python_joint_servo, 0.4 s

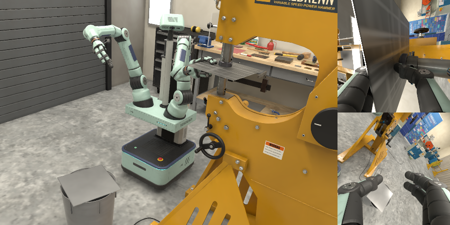R joints -14 8 -3 83 11 84 -53, 557 -59 1100, 22 82 -52, 76 19 62, 55, tips 0 -40 176, 15 38 178, -15 38 178. L joints 73 -31 49 130 -150 88 106, 356 578 1192, 11 90 42, 5 41 -91, 0, tips 0 11 176, 15 -9 177, -15 -9 177. Torso joints 202. Camera 1869 1319 1635, -76 -51 -42, -58 81 8
right.servo_j([-0.241, 0.132, -0.045, 1.442, 0.197, 1.460, -0.933])
right.gripper.move(0.055)
right.move_thumb(0.000, -0.040, 0.176)
right.move_index(0.015, 0.038, 0.178)
right.move_middle(-0.015, 0.038, 0.178)
left.servo_j([1.275, -0.546, 0.857, 2.277, -2.617, 1.537, 1.858])
left.gripper.move(0.000)
left.move_thumb(0.000, 0.011, 0.176)
left.move_index(0.015, -0.009, 0.177)
left.move_middle(-0.015, -0.009, 0.177)
torso.move(0.202)

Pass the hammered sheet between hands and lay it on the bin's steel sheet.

right.servo_j([-0.241, 0.131, -0.045, 1.442, 0.197, 1.460, -0.934])
right.gripper.move(0.056)
left.servo_j([1.346, -0.508, 0.979, 2.221, -2.606, 1.595, 1.802])
left.move_thumb(0.000, -0.014, 0.162)
left.move_index(0.015, 0.009, 0.168)
left.move_middle(-0.015, 0.009, 0.168)
